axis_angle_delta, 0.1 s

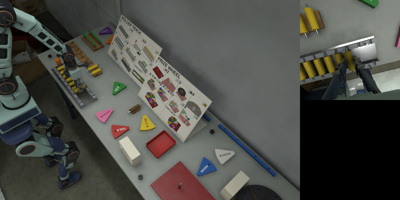R 356 -46 62, 0 0 -100, 0 -100 0, 23. Base. Camera 98 -1052 1223, 38 46 -80, 78 -62 1

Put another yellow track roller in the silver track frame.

position: 0.0 -0.1 -0.5; gripper: 1.3
base: 0.0 0.0 0.0
